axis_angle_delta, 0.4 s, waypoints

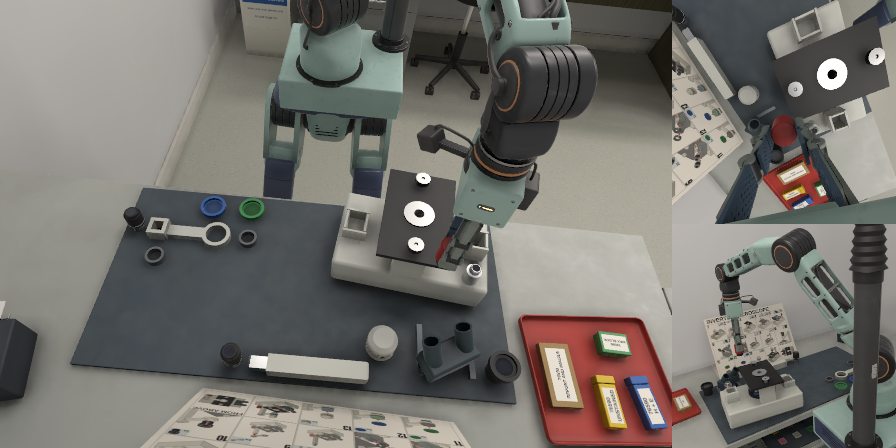R 524 225 244, 1 0 -100, -97 23 -1, 34. Base. Camera 862 56 767, -56 -1 -83, -9 99 5

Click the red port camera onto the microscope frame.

position: -4.2 7.2 -4.5; rotation: 0.02 0.06 1.00 7.1; gripper: 2.1
base: 0.0 0.0 0.0
